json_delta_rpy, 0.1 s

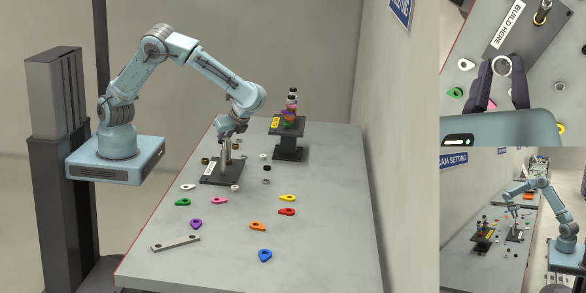R 504 -129 162, -40 41 -82, 70 71 1, 26. Base. Camera 790 -1773 783, -17 91 -37, 98 20 2

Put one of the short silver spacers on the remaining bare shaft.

{"arm": {"position": {"x": 0.0, "y": 0.0, "z": -9.0}, "grip": 0.25}}
